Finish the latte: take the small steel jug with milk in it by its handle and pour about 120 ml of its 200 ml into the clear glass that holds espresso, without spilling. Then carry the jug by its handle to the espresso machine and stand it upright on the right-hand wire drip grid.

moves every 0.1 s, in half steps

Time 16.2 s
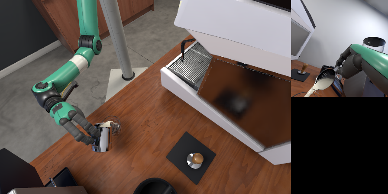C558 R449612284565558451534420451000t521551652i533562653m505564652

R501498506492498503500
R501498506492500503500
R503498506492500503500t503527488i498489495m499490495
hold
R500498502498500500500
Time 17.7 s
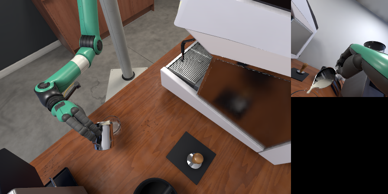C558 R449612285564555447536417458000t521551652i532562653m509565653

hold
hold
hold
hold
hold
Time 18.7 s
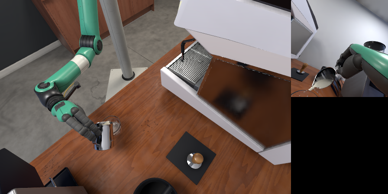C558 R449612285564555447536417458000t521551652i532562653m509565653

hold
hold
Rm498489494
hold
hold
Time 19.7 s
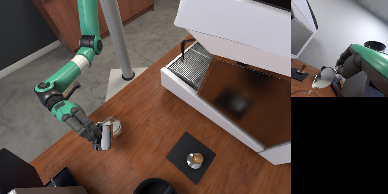C558 R449612285564555447536417458000t521551652i532562653m508564652

hold
hold
hold
hold
hold
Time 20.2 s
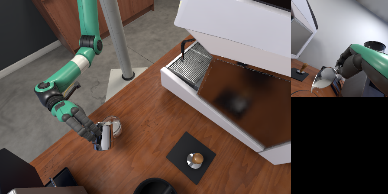C558 R449612285564555447536417458000t521551652i532562653m508564652

hold
hold
hold
hold
Rt500526488i498490496
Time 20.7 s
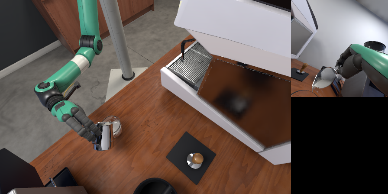C558 R449612285564555447536417458000t521551652i532562653m508564652

hold
hold
hold
hold
hold
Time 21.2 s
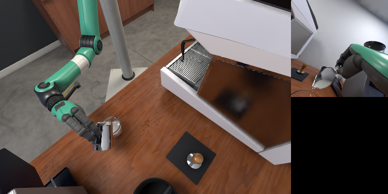C558 R449612285564555447536417458000t521551652i532562653m508564652

hold
hold
hold
hold
hold
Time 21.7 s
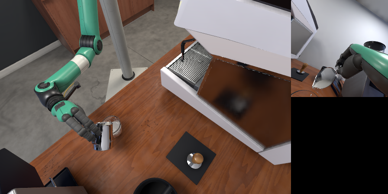C558 R449612285564555447536417458000t521551652i532562653m508564652

hold
hold
hold
hold
hold
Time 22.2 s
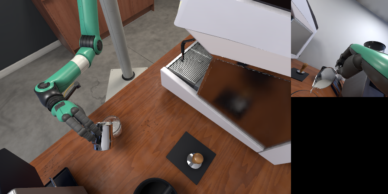C558 R449612285564555447536417458000t521551652i532562653m508564652

hold
hold
hold
hold
hold
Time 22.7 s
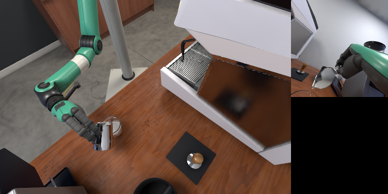C558 R449612285564555447536417458000t521551652i532562653m508564652

hold
hold
hold
hold
hold
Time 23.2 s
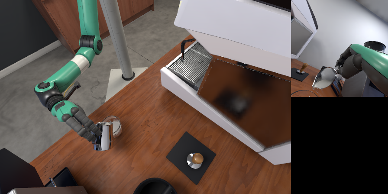C558 R449612285564555447536417458000t521551652i532562653m508564652

hold
hold
Rt499526488m500488494
hold
hold
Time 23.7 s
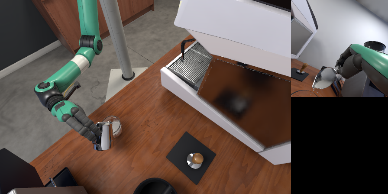C558 R449612285564555447536417458000t521551652i533562653m510565653

Rm498489495
hold
hold
hold
hold
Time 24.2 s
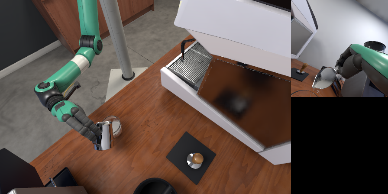C558 R449612285564555447536417458000t521551652i533562653m510565653

hold
hold
hold
hold
hold
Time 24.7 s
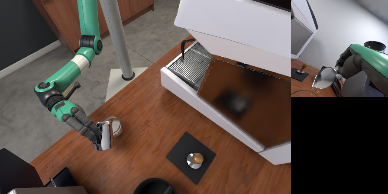C558 R449612285564555447536417458000t521551652i533562653m510565653

hold
Ri498491496m498488494
hold
hold
hold
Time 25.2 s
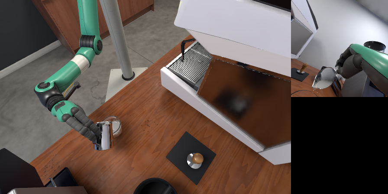C558 R449612285564555447536417458000t521551652i533562653m510565653

hold
hold
hold
hold
hold
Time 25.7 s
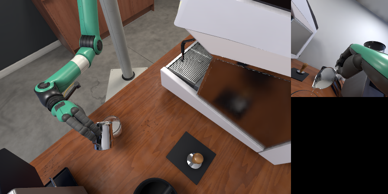C558 R449612285564555447536417458000t521551652i533562653m510565653

hold
hold
hold
hold
hold
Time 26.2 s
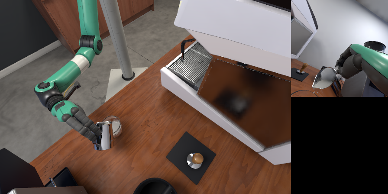C558 R449612285564555447536417458000t521551652i533562653m510565653

hold
hold
Ri498492496m497488493
hold
hold
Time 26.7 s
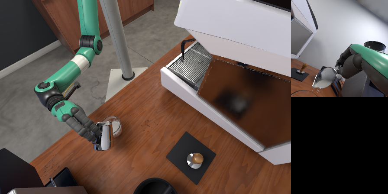C558 R449612285564555447536417458000t520551651i533562653m507564653

Rm500487493
hold
R500498500498500502500
R500498502497502508500
R502498504495504511500
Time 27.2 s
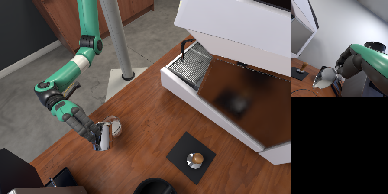C558 R449612285562556445538417459000t520551651i533562653m508564653

R502498504493504511500
R502498504491504511500
R502498504491502511500
R503498506493502511500
R503498506493504513500
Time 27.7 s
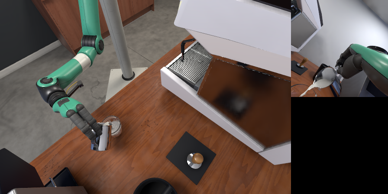C558 R449612286555558440546419464000t520551651i533562653m508564653

R503498506493502509500
R503498506493500505500
R501498506492500503500
R501498506494500501500
R500500504496500500500
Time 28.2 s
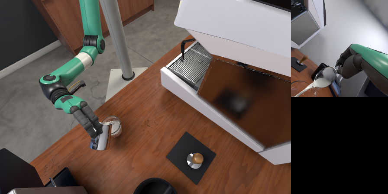C558 R450612287551556435550419469000t520551651i533562653m508564653

hold
hold
R500498500
hold
hold
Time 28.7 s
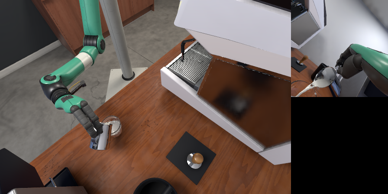C558 R450612287551556435550419469000t521551651i533562653m508564653

hold
hold
hold
hold
hold
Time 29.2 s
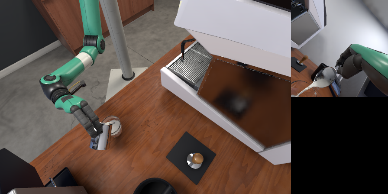C558 R450612287551556435550419469000t521551651i533562653m508564653

hold
hold
hold
hold
hold
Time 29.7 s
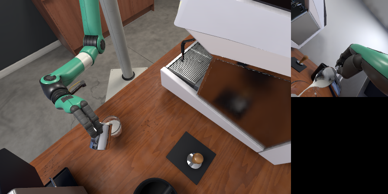C558 R450612287551556435550419469000t521551651i533562653m508564653

hold
hold
hold
hold
hold
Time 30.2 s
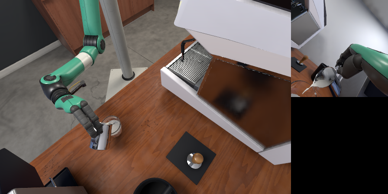C558 R450612287551556435550419469000t521551651i533562653m508564653

hold
hold
hold
hold
hold
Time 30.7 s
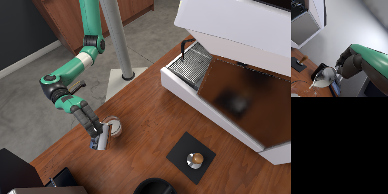C558 R450612287551556435550419469000t521551651i533562653m508564653

hold
hold
hold
hold
Rt499526488i499493497
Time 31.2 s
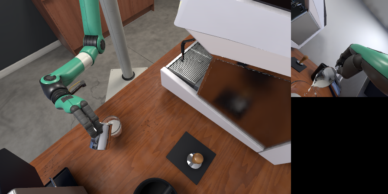C558 R450612287551556435550419469000t521551651i533562653m508564653

hold
hold
hold
hold
hold
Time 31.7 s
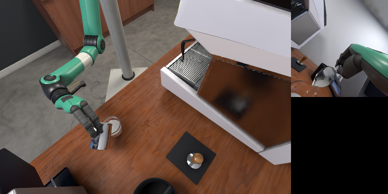C558 R450612287551556435550419469000t521551651i533562653m508564653

hold
hold
hold
hold
hold
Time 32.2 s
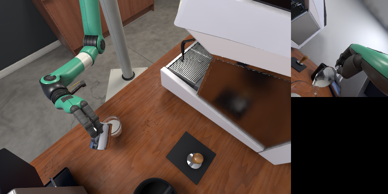C558 R450612287551556435550419469000t521551651i533562653m508564653

hold
hold
hold
hold
hold
